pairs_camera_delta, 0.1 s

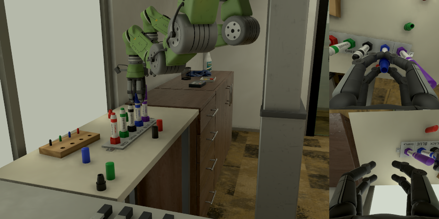R -56 -173 1420, 2 97 25, -33 25 -91, 35, tips 18 -26 147, 18 26 146, -18 26 146, -18 -26 146. L -113 -42 1254, 2 97 25, 20 -25 95, 0, tips 19 6 146, 18 -6 146, -18 -3 145, -18 5 145. Base. Camera 398, -2 -97 -25

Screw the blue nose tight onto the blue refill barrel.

R: position x=+0 y=+0 z=+0 grip=+1 thumb thumb_x=+0 thumb_y=+0 thumb_z=+1 index index_x=+0 index_y=+1 index_z=+1 middle middle_x=+0 middle_y=+1 middle_z=+1 ring ring_x=+0 ring_y=-1 ring_z=+1 | L: position x=+0 y=+0 z=+0 grip=+12 thumb thumb_x=-1 thumb_y=+8 thumb_z=+1 index index_x=+0 index_y=-9 index_z=+1 middle middle_x=+0 middle_y=-12 middle_z=+2 ring ring_x=+0 ring_y=+10 ring_z=+1 | base forward=+0 left=+0 turn_left=+0.0
